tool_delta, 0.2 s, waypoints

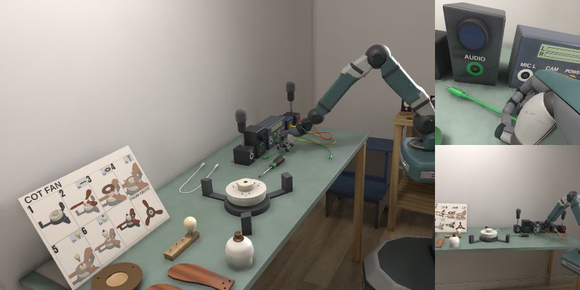R 233 738 1712, -41 87 -29, -58 0 82, 0, tips 18 37 106, 19 50 108, 7 43 68. Base. Camera 746, -4 37 93, 100 10 0

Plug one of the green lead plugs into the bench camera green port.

R504500493500500500501t500504498i501496497m500500498 B500500500
